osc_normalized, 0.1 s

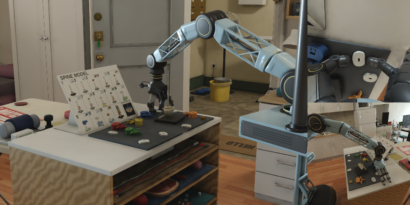R 929 -2 16, 1 -2 -100, 39 -92 2, 44, tips 0 -35 158, 30 125 157, 0 32 160, -30 125 157. Base. Camera -864 1511 638, 75 -62 -24, -64 -77 0

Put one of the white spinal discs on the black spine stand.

[0.000, 0.001, -0.010, 0.000, 0.000, 0.000, 0.42, 0.000, 0.000, 0.000, 0.000, 0.000, 0.000, 0.000, 0.000, 0.000, 0.000, 0.000, 0.000, 0.000, 0.000, 0.000]
